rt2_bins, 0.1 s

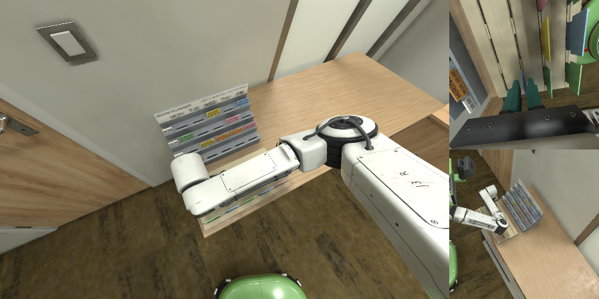R 630 263 37, 0 0 -100, -93 -37 0, 16. Base. Head -4 62. Camera 506 190 596, 47 -4 -88, -8 -100 0

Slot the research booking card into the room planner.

0 128 128 128 127 128 128 255 128 128 128 128 128
